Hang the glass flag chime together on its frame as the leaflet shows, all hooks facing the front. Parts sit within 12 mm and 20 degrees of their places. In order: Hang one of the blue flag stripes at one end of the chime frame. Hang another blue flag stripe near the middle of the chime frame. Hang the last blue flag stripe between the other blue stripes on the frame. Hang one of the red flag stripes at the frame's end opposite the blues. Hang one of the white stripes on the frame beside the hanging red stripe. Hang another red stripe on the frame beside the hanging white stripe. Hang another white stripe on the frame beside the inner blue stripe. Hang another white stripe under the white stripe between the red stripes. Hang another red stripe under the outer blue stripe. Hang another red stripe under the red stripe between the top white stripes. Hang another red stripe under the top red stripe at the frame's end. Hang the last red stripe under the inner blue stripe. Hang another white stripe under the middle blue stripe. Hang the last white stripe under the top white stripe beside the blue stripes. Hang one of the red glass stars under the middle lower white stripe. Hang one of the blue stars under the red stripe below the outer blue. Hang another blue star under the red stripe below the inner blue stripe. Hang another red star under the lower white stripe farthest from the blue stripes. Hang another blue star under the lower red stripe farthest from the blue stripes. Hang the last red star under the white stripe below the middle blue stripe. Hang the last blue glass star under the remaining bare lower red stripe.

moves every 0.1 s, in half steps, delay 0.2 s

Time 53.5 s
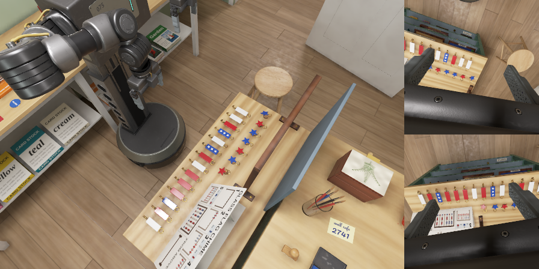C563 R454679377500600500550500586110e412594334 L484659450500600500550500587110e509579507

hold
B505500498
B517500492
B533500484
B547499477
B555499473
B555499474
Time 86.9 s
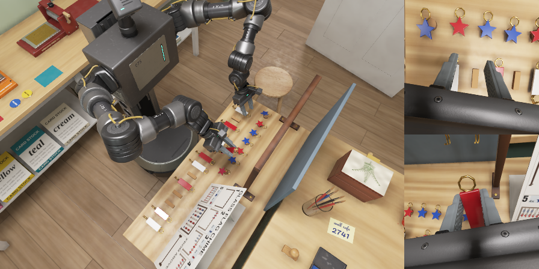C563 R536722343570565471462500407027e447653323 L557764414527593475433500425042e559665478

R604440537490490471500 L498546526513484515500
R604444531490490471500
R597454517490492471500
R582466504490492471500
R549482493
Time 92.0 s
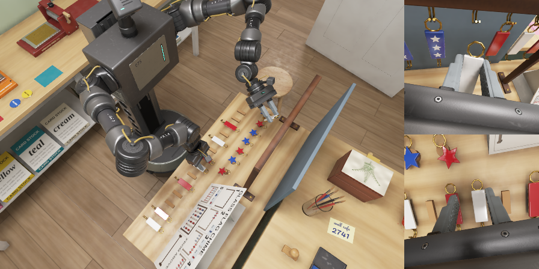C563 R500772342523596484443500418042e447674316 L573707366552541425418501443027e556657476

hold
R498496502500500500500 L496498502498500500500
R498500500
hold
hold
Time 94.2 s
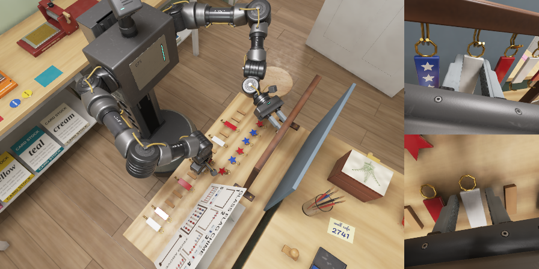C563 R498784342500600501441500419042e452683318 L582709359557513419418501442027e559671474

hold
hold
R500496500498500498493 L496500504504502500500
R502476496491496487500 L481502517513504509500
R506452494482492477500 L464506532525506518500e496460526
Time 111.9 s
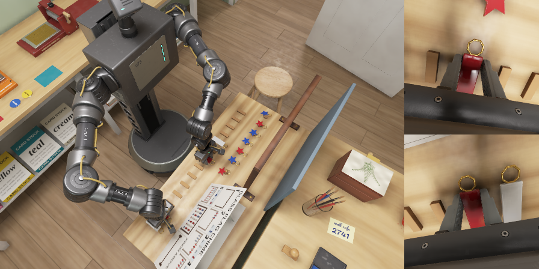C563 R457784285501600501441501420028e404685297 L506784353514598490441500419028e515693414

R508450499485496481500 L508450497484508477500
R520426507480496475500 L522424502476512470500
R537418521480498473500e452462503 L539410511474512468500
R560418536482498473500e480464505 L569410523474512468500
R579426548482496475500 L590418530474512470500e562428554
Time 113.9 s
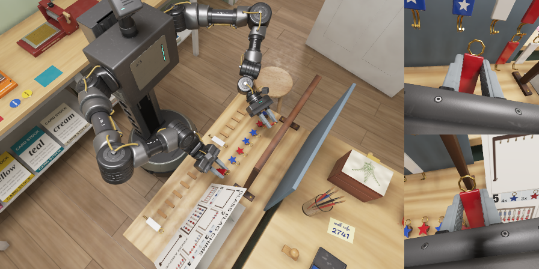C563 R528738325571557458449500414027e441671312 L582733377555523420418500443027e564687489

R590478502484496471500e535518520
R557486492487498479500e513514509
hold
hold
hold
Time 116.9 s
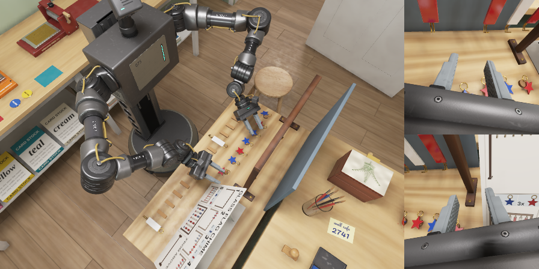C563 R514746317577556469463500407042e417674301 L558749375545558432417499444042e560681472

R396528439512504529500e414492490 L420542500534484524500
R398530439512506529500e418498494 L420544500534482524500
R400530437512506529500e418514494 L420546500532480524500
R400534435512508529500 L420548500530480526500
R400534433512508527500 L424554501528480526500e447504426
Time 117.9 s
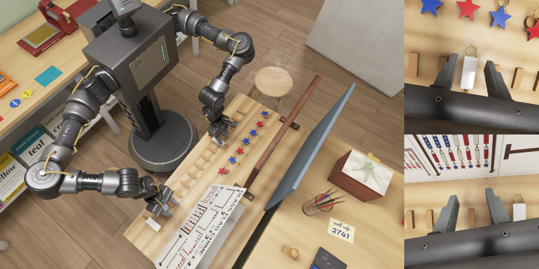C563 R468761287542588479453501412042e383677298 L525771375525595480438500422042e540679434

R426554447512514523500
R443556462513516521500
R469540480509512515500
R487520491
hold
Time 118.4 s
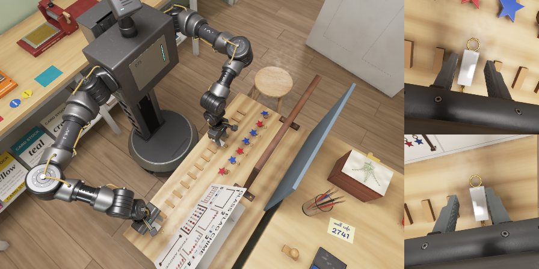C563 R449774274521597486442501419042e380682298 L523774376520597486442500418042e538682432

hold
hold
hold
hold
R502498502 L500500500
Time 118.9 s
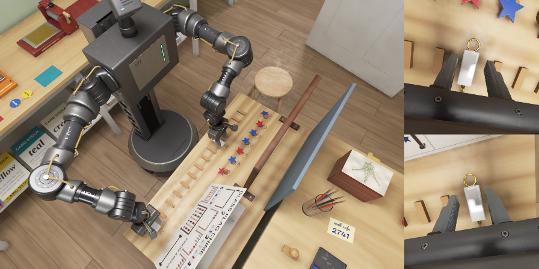C563 R449774274520597486442500419042e381683298 L523774376520597486442500418042e538682432

R504498502
hold
hold
hold
R496530500509502513500 L500530500509500513500
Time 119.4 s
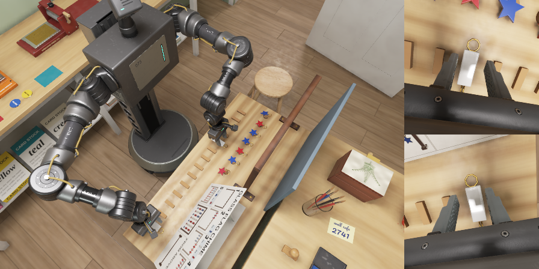C563 R450774274520597486442500419042e381682298 L523774375520597486442500418042e538682432

R492556499518502525500 L500556502518502523500
R494560502522502532500 L500562502522502530500
R498538502520500527500 L500540502518502525500
R496516504513500517500 L496516504511502517500
hold
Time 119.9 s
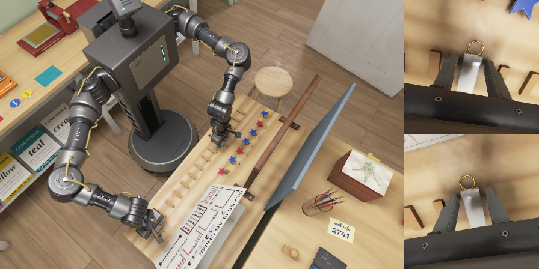C563 R449784274503600498441500419042e397685297 L523784376503600498442500419042e537690430

hold
R500498500498500500484 L500500500500500500484
hold
R502500500500500500500
hold
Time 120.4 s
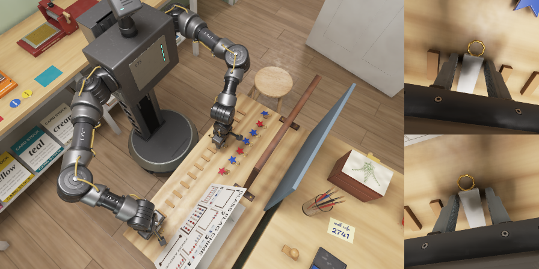C563 R448784274500600500441500419037e400685297 L523785376500600500441500419034e537690430

R500496500500500498493 L500494500498500498493
R502474498495498492500 L504474498493502487500
R506450500489496485500 L508450497484506477500
R521430513485494481500 L518428499476508470500
R540426533485492481500 L532416504474508468500
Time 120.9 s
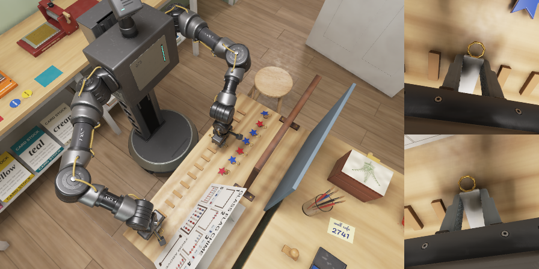C563 R449780274504600497442500419027e395683297 L524780375507600495440500420027e538687431

R565430553487492481500 L557414512474508468500
R580440564487492481500 L575420517476508470500
R589450572487494481500 L589426520474508472500
R593456575487494479500e538478503 L595430521474508472500
R593460579489492479500 L601436523472508470500
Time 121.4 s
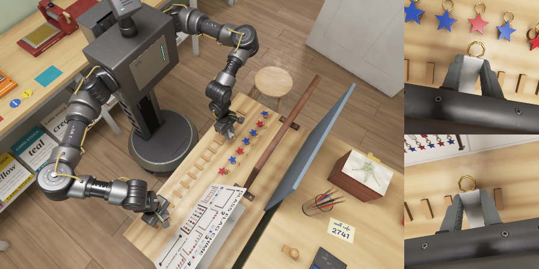C563 R464765286521597486447499415027e391678297 L537761378531591473434500424027e545672443

R593462577489492479500 L601440525474508470500e542474587
R595464577489492479500 L602444525472508472500e543484597
R595468577487494479500 L603446523472508472500
R595468577487492479500 L605450521472508472500
R597468579489492479500 L607452521470510472500
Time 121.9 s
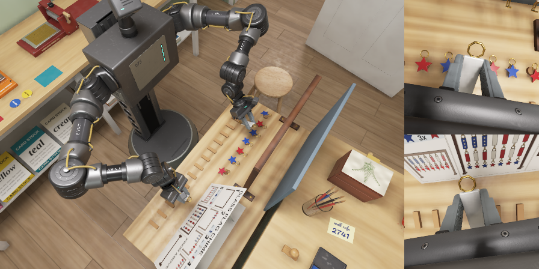C563 R486756305538590479452500412027e405673299 L562746384549573452429500429027e556667465

R597470577489492479500e589484524 L607454519470510474500
R597472577489494479500e594484531 L605456517470508474500
R599472577490494477500e594488535 L596462507468508474500
R599472575490492477500 L580468500470508474500
R597474575490492477500 L548480495479506483500
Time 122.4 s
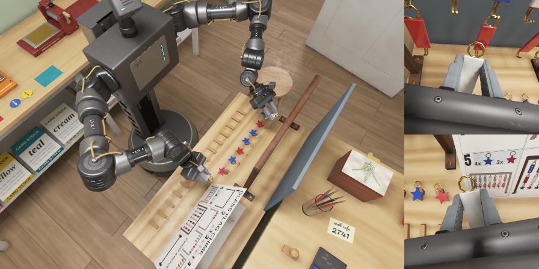C563 R509749324555580474457500410027e427670305 L587736388558547434425500434027e563677493

R597474573489494479500
R597472573492494477500
R599472573492492477500e584502556
R599474571492492477500
R601474571490492477500 L500500500
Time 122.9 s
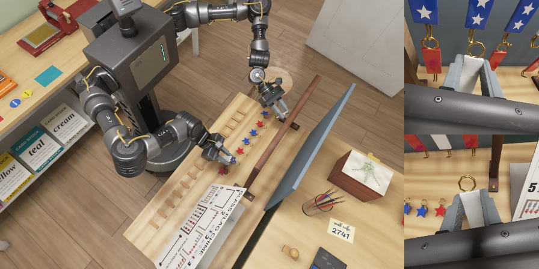C563 R533742342570566472462500407027e448671317 L593733388560536429423500436027e564682498

R603476569492494477500
R604476565492494477500e564518561
R608476562492492475500e558516560
R609478554492492475500e552514560
R600480535492492477500
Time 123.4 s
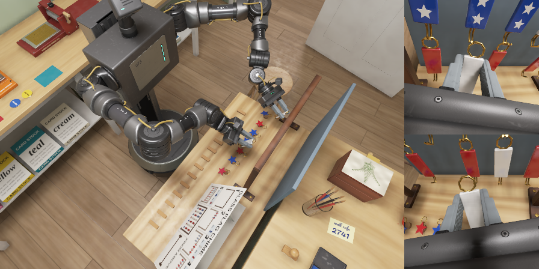C563 R559737359582550472468500405027e465674332 L593733388560536428423500436027e564682498

R583486516494494477500
R550490501495494484500
R520496497
hold
hold
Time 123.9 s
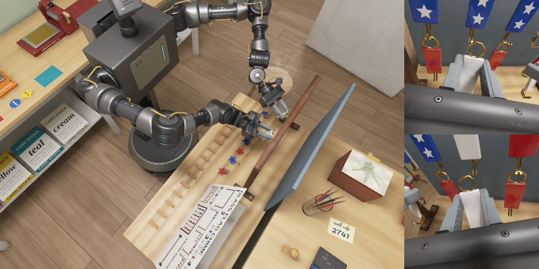C563 R576734364590536474472500404027e471677340 L593733388560536428423500436027e564681498

hold
R500500498
hold
R498498498
hold
hold
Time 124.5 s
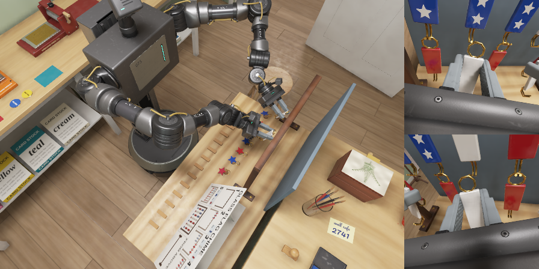C563 R576734364590536474472500404027e471677340 L593733388560536428423500436027e564681498

hold
R515502489497502492500 L517504485493498491500
R530504478491502481500 L532508474483496485500e502536474
R536514474490500473500 L536518470477496480500
R530520478490500471500 L530520476477498480500
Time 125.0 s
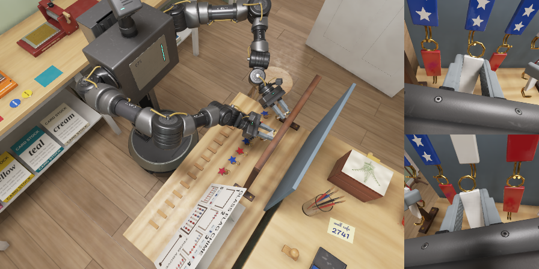C563 R578734362591530473472499404027e472678341 L596734386562530428424501435027e564685496

R517520489494500476500 L517520487481498485500
R508510497495500484515e509528511 L506512494487500489515
R502504500 L500504500492500493500
hold
hold
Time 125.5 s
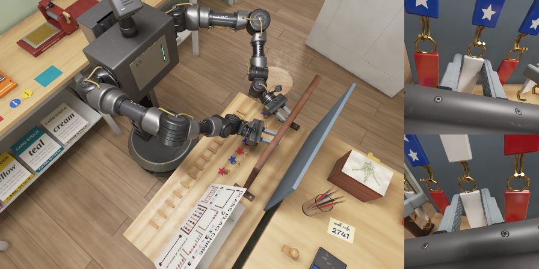C563 R582737359595514472472499404038e475683345 L600738383565514426425501434038e564694491

R496500502500500502500 L496502502502500502500
R479502513505496514500 L481504515511504511500
R458506523510494529500 L466506530523508520500
R448512524511494539500 L461512541530508524500
R448524520511496543512 L465522548534506526512
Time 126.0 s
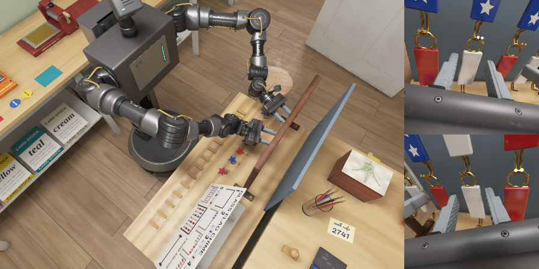C563 R579738361594523474473499404042e472682341 L597739385563522425423500436042e564691495

R451540513511500543500e491494487 L474538552536502527500e494444524
R450552505513504543500e498496498 L482548559536498529500e497452510
R446558504513508543500 L486556561534494528500e496458502
R446558500513512541500 L486556563534492528500
R448558500513516539500 L488556563532488526500
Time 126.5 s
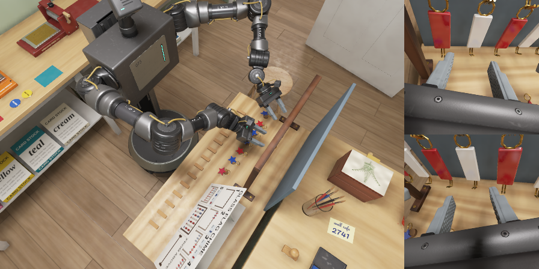C563 R568746364582553478474499403054e470681337 L591746396554552433422500437054e564681500

R450562499513518539500 L488558561532484526500
R452562497513520537500 L490562557530480526500
R454564499516522535500 L490564555528478528500
R458562497516526533500 L491564549526476528500
R464558499516528531500 L491560541524476528500
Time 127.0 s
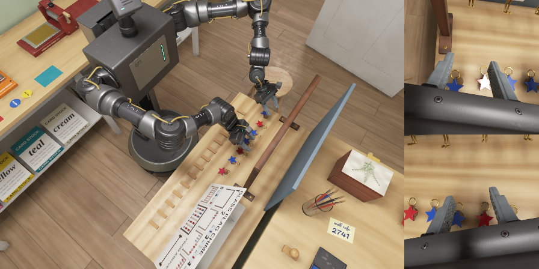C563 R554762363555580475459500409054e473685342 L587762412545579458432500427054e563676496

R474552500516528529500 L492556532522474528500e497506452
R482542501516526525500 L494546522518474525500
R490526499511518517500 L495528510511482515500
R496508500506508506500 L498510502506492506500
hold
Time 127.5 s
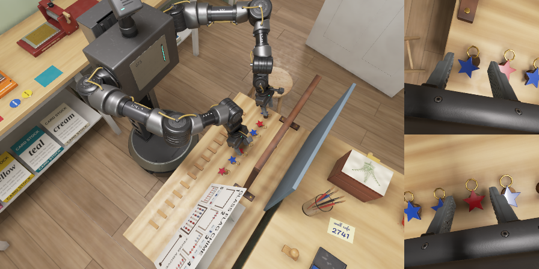C563 R548774363530593477441500419054e478692349 L586774419533592480448500415054e563678487

hold
hold
L500500500
hold
hold
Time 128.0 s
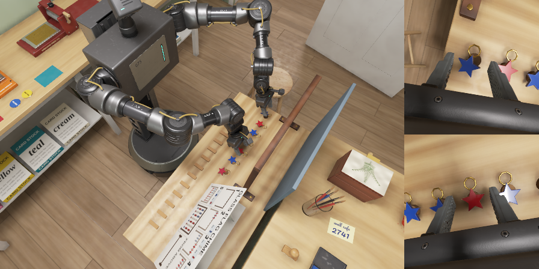C563 R548774363530593478440500420054e478692350 L586774419532593481448500415054e563678486

hold
hold
hold
hold
L498504500509508511506
L496510502516514523500
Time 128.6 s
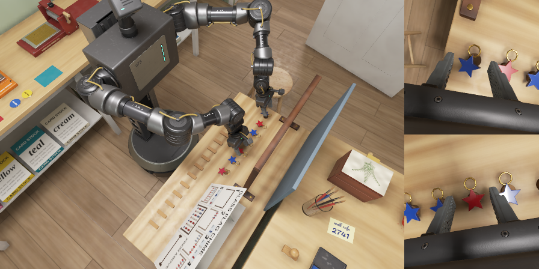C563 R548774363530593478440500420054e478692350 L586774419532593480448500415054e563678486

L496512502522520530500
L498514502524520530500
L498510502524520530500
L496512502524518530500
L496522502515512519500
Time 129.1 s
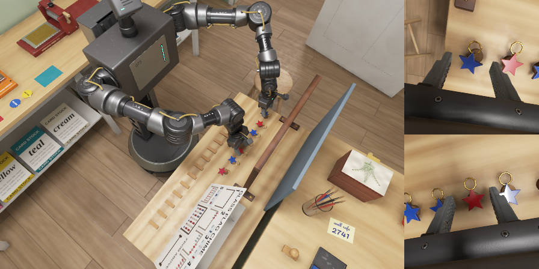C563 R548774363530593478440500420054e478692350 L585777420512599492437501422060e561679476

R500506500502500502500 L498536500
R502530500509500513500 L500538502
R502556502516500523500 L502528502
R500556502520500527500 L500516502
R498538504518500525500
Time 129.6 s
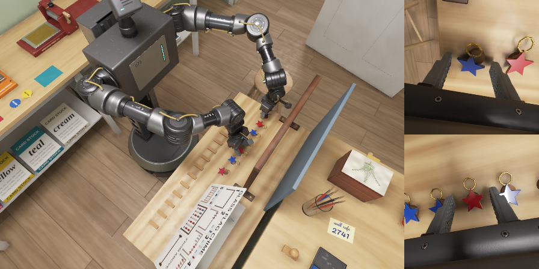C563 R548777363525595481440500420054e479695353 L585783420500600500432500427060e560684469

R498514504513500515500
L500498500
hold
R500500498500500500489 L500500498500500500478
R500500498
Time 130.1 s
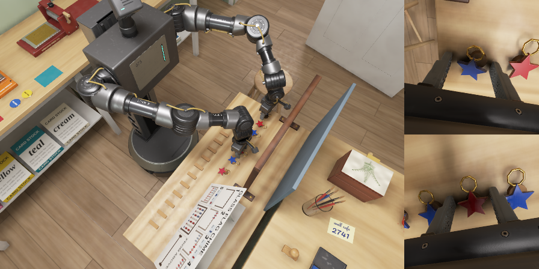C563 R548784364511599492440500420054e483698363 L585784420500600500432500427060e560685469

hold
hold
hold
hold
R500496498498500498493 L500496500500500498500
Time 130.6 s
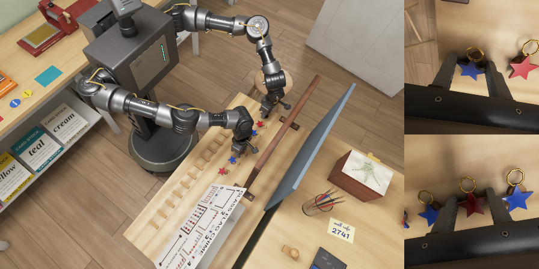C563 R548784364511599492440500420045e483698363 L585784420500600500432500427044e560685469

R502478496491498487500 L502478498493498489490
R506458494482496477493 L506458496484494477500
R510452497476496468504 L509450491478492470500
R514456499476496466500 L511454487476492468500
R524464502478494466500 L518458477476492468500e505478536
R534466500478494468500 L524460470478492468500e501476520
